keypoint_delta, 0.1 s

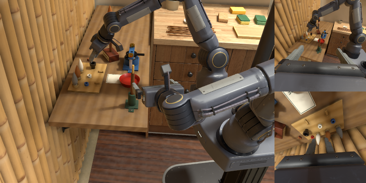R -180 723 1186, -43 89 19, -41 0 -91, 29. L 71 535 723, -21 33 92, 98 1 22, 110. Base. Camera 860, 2 61 79, 100 -4 0

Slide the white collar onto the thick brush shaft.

R486535505500500500501500500 L500500500 B500500500
